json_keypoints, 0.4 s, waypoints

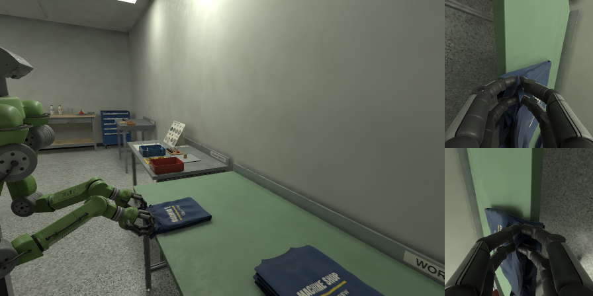R 498 -102 855, 82 -1 -57, -57 0 -82, 0, tips 18 -5 147, 18 10 146, -18 4 146, -18 -12 147. L 503 114 855, 82 0 -57, 57 0 82, 0, tips 18 4 148, 18 -11 147, -18 -9 146, -18 7 148. Base. Camera 301 -1071 1435, 48 85 -22, 87 -49 3
{"right": {"points": [399.3, -101.0, 923.8, 503.6, -101.7, 863.7, 492.2, -101.6, 847.2], "thumb": [17.8, -5.2, 147.0], "index": [18.4, 10.4, 146.2], "middle": [-18.4, 3.5, 145.7], "ring": [-18.4, -12.0, 147.2]}, "left": {"points": [404.7, 113.7, 923.9, 508.7, 113.8, 863.2, 497.2, 113.7, 846.8], "thumb": [18.0, 4.0, 147.7], "index": [18.4, -11.4, 146.7], "middle": [-18.4, -8.7, 146.2], "ring": [-18.4, 7.0, 148.0]}, "base": [0.0, 0.0, 0.000]}

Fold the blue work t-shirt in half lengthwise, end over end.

{"right": {"points": [400.5, -102.1, 923.4, 504.8, -102.8, 863.3, 493.5, -102.8, 846.8], "thumb": [18.8, 15.3, 132.0], "index": [18.4, -21.6, 124.7], "middle": [-18.4, -24.0, 124.2], "ring": [-18.4, 22.0, 124.2]}, "left": {"points": [404.8, 113.7, 923.7, 508.8, 113.8, 863.0, 497.3, 113.7, 846.6], "thumb": [18.0, -18.0, 131.2], "index": [18.4, 22.2, 123.7], "middle": [-18.4, 21.8, 124.2], "ring": [-18.4, -25.9, 122.0]}, "base": [-0.1, 0.0, 0.000]}
